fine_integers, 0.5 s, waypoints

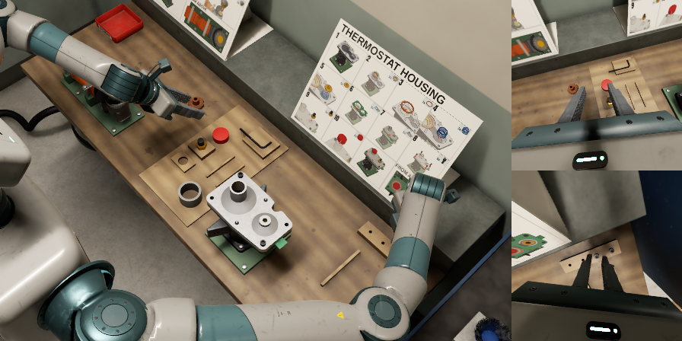R 720 -381 900, 0 0 -100, -54 -84 0, 24. L 606 230 990, 62 -10 -78, -16 -99 1, 54. Base. Camera 32 -588 2234, 38 38 -84, 71 -70 0
71994,-38104,89964,-30145,8816,79,2409,60606,22956,99046,28976,-2223,10272,5354,0,0,0

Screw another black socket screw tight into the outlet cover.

72082,-38115,87415,-30140,8826,67,2409,60630,22939,99033,28979,-2225,10268,5354,-3,-21,-2
